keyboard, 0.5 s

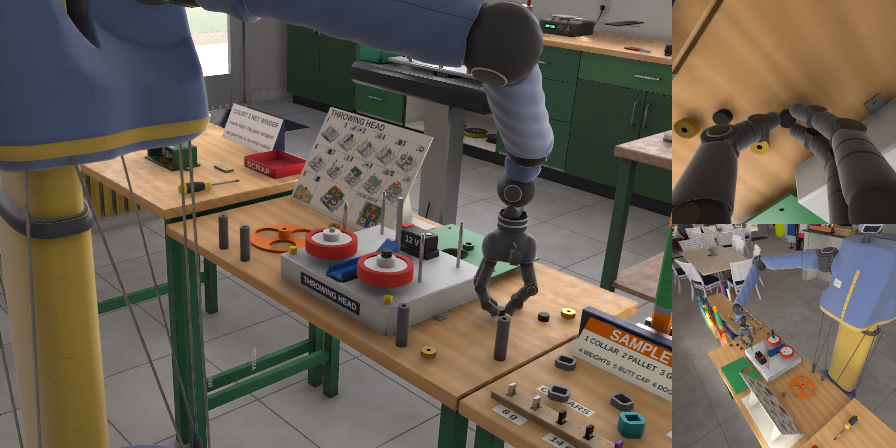R 378 757 1492, 0 100 0, -99 0 13, 11, tips 0 -17 176, 15 17 178, -15 18 177. Base. Camera 1548, 1 36 93, 100 -3 0

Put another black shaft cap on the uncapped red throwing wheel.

> a14 r103 w6 x11 thumb 0 -4 1 index 0 3 2 middle 0 3 1
